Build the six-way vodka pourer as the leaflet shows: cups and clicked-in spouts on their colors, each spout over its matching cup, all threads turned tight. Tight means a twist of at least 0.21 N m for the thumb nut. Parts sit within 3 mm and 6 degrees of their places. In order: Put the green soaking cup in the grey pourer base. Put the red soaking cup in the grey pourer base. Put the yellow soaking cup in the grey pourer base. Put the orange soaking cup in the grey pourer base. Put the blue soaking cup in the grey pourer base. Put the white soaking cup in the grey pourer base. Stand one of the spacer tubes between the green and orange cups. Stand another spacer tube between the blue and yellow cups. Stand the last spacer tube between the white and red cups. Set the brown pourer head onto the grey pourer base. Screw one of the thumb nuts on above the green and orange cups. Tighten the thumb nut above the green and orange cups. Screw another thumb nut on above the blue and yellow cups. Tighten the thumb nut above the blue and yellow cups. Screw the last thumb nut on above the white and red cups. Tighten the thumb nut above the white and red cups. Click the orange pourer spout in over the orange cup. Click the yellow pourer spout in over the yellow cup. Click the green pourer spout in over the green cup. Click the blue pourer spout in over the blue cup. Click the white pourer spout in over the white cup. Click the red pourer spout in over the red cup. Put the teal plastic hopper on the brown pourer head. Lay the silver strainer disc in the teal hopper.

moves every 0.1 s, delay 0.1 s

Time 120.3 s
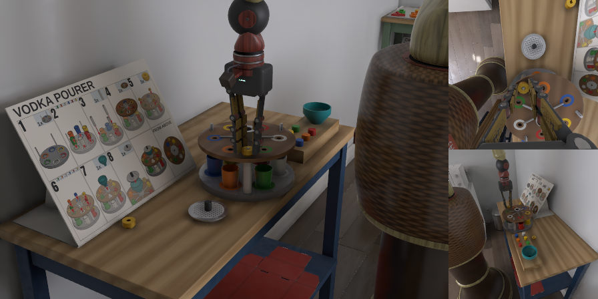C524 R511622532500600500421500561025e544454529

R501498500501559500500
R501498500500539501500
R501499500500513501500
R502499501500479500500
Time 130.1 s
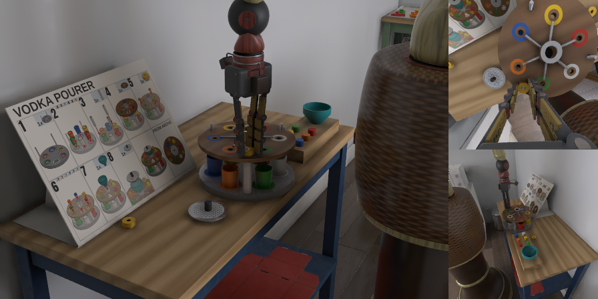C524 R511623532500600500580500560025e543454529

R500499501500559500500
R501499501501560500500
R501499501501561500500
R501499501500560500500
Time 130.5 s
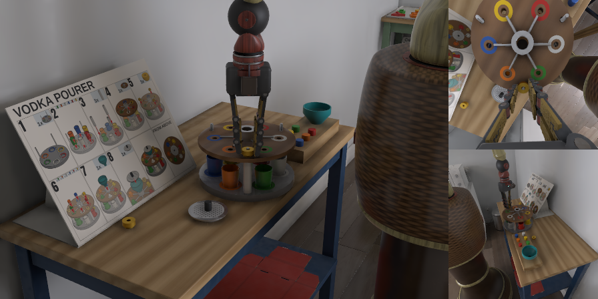C524 R511623532500600500598500480025e543454529

R501498501500560500500
R501498501500560500500
R502498501501560500500
R502498501501558500500
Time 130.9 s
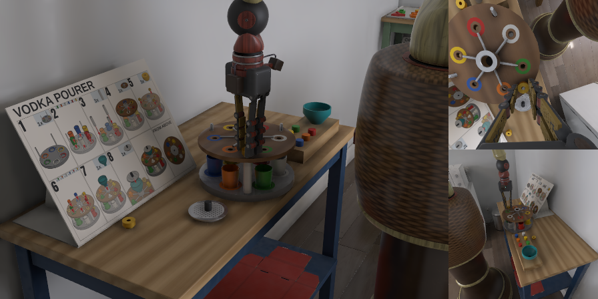C524 R511623532500600500549500413025e543454529

R502498501501548500500
R502498501500537500500
R502498501500532500500
R502498500501531500500
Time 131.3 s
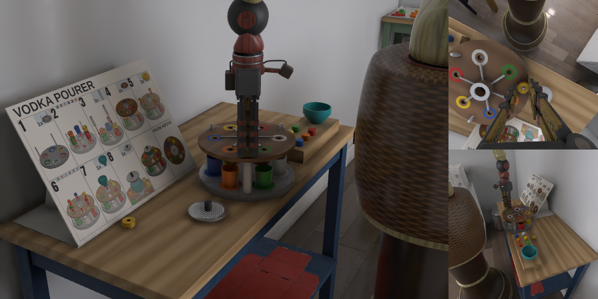C524 R511623532500600500492500400025e543454529

R502498500501530500500
R502498500500530500500
R502499500500531500500
R502498500500531500500
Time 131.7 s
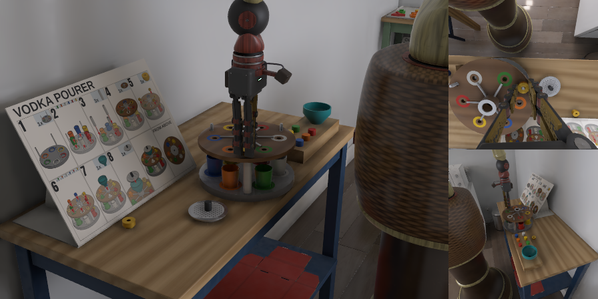C524 R511623532500600500450500413025e543454529

R502498500500530500500
R502498500500531500500
R502498500500531500500
R502499500500530500500
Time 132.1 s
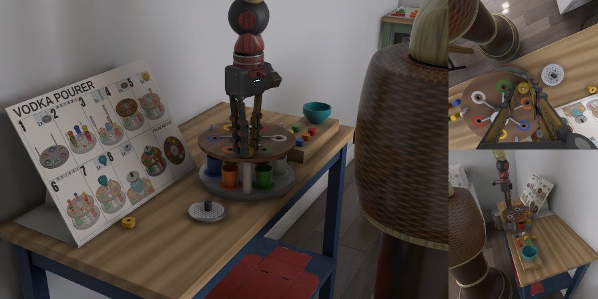C524 R511623532500600500415500447025e543454529

R501498500500499500500
hold
hold
hold
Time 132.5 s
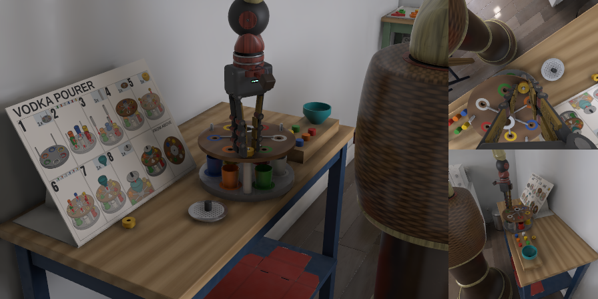C524 R511623532500600500413500452025e543454529

hold
R501498500500520501500
R501499500500541501500
R501499500500552501500
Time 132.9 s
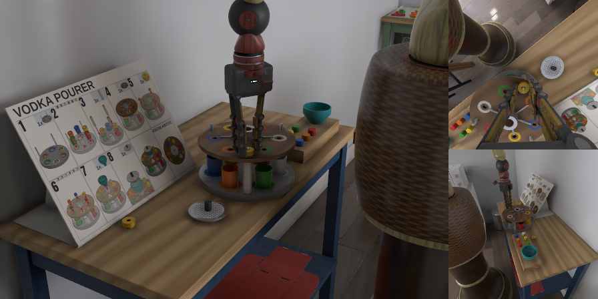C524 R511623532500600500403500476026e543454529

R501499500500553500500
R501499501500554500500
R502498502500551500500
R502498502500534501500
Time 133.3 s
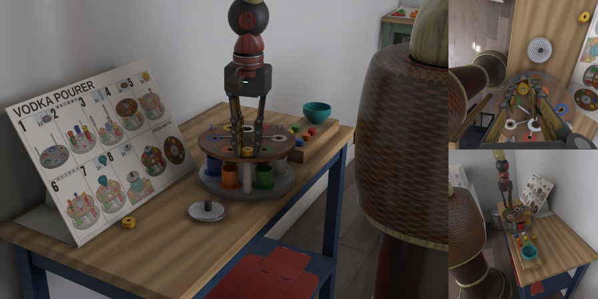C524 R511623532500600500411500546026e543454529

R502499501500515501490
R501498500500504500490
hold
hold
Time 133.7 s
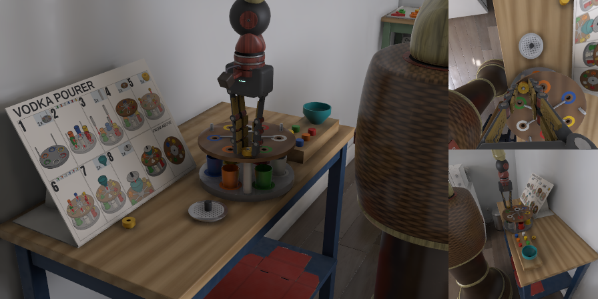C524 R511623532500600500418500558025e543454529

hold
hold
R500498500500500500515
hold
R501497500
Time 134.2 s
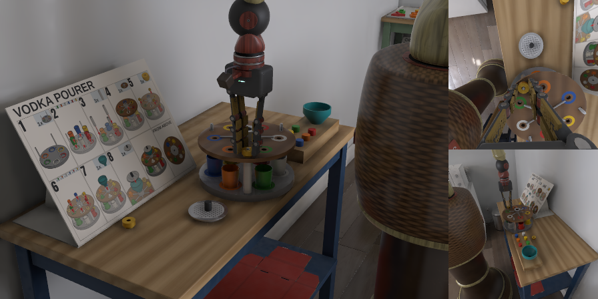C524 R511623532500600501418500558025e543454529

hold
R502498501
R502498501
R502491501
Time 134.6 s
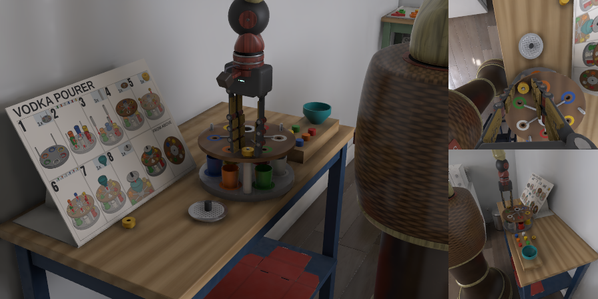C524 R511622532500600500418500558040e544453529

R501484500500499501500
R496477498500495501500
R491475495500488500500
R475482489500477500500
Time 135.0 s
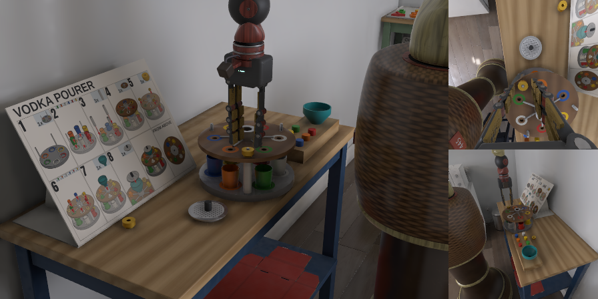C524 R510616531499600500416499554040e547449528

R461494482500468499500
R450504478500462499500
R448508476499459500500
R449510476499458500500
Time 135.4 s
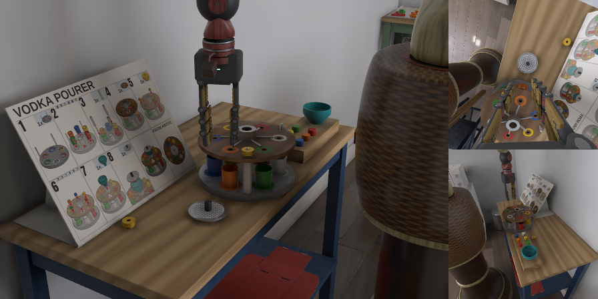C524 R493614523500600501400500510040e543451523

R451512477499458501500
R452514477499458501500
R452516477499458501500
R451518477499458501500
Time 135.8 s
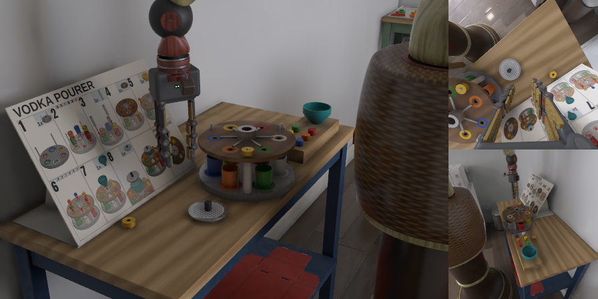C524 R469621512501600500417501445040e528465516

R452521478499459501500
R457524480499460501500
R464526483499464501500
R478523490499475502500
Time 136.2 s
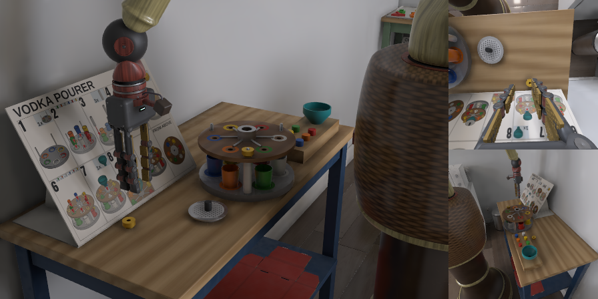C524 R452630504501600500454501411040e520477512

R492517496499487502500
R500508500
hold
hold
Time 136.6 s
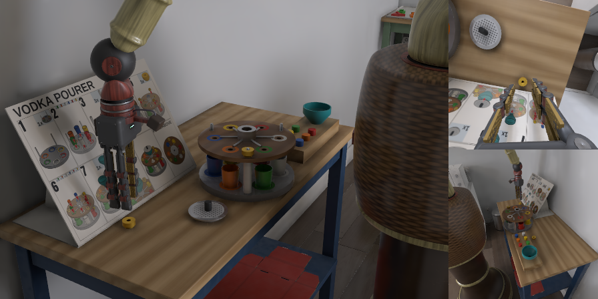C524 R448637502500600499470500405040e515485510

hold
R501499501500500500500
R500502501
R500508501
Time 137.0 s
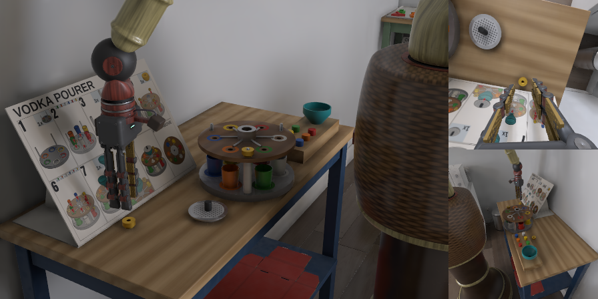C524 R448637502500600499470500405040e515486511

R501517501
R502525501
R502525501500500500483
R502519501
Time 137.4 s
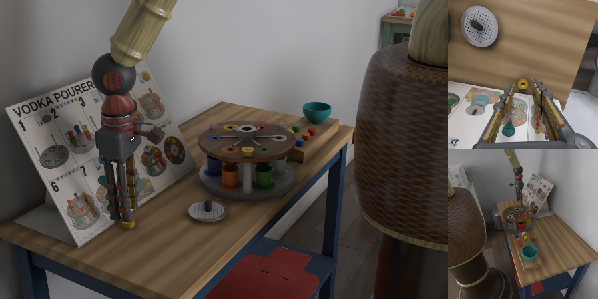C524 R448645502500600499470500405040e513491510

R501509501500500501500
hold
hold
R502498500
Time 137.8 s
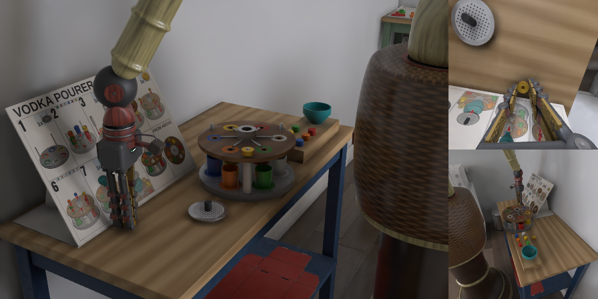C524 R448649502500600500470500405025e512496510

hold
hold
R501498500500500500496
R502494500
R502487501
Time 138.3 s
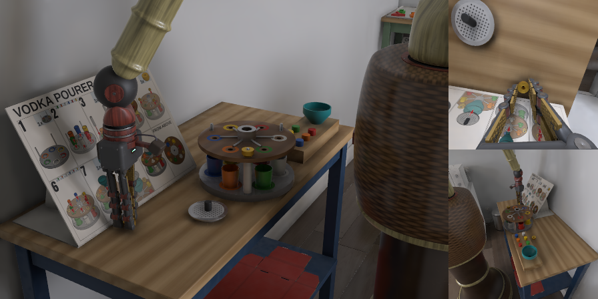C524 R448649502500600500470500405025e512495510

R501475501
R501462501
R504457504500493500500
R508461512500480500500
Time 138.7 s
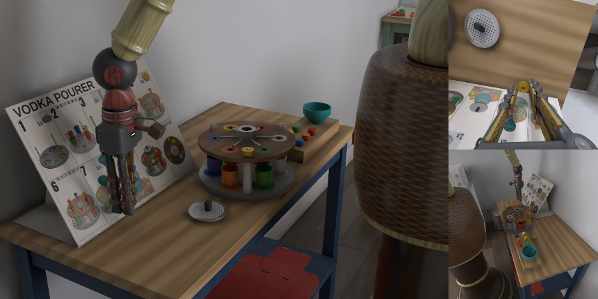C524 R448639502499600500471499404025e514489511

R516468523500466499500
R522472534500455499500
R527475541500449499500
R529477544500447500500
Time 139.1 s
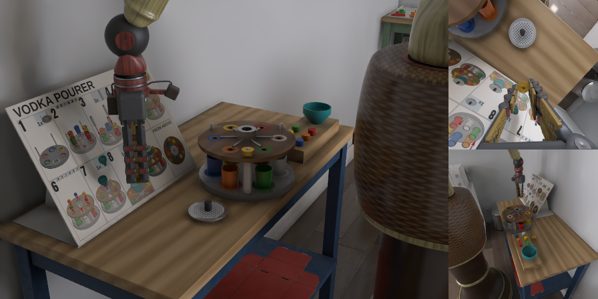C524 R456625515500600499531499405025e522472519

R530480544500447500500
R530481545500446499500
R530483545501446499500
R530484545501446500500
